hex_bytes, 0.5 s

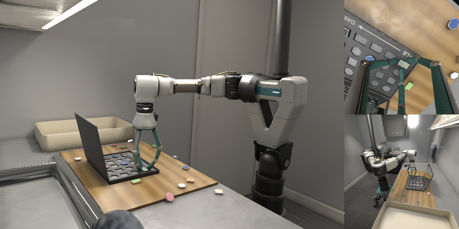R -89 357 870, 0 100 -1, 59 -1 -81, 25, tips 0 -18 199, 17 9 199, -17 10 199. Base. Camera 1228, 1 18 98, 100 -4 0

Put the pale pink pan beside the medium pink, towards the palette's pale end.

803802792800800800D798007ED80080D8067FE800800800800800800
